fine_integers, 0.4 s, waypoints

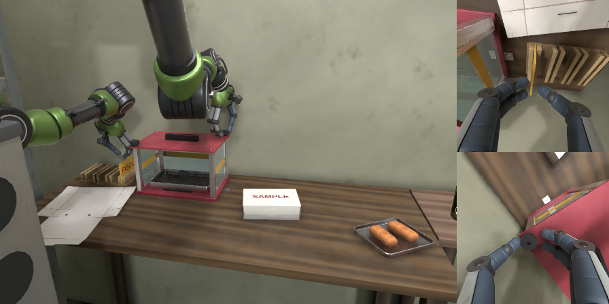R 703 -152 186, 0 0 -100, -88 47 0, 33, tips 0 -28 146, 12 22 147, -12 22 147. L 612 186 118, 42 0 -91, 0 100 0, 15, tips 0 17 145, 12 -15 147, -12 -15 147. Base. Camera -356 -439 488, 92 23 -33, 24 -97 -2
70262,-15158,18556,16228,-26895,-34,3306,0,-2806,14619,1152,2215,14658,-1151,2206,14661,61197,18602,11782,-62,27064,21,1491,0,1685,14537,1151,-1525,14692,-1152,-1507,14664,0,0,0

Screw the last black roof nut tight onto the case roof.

70966,-15519,18369,16171,-26923,-41,2473,0,-2747,14572,1151,1363,14660,-1151,1357,14664,61179,18509,11804,-59,27068,36,1547,0,1719,14520,1151,-1582,14677,-1151,-1541,14699,-16,0,-8
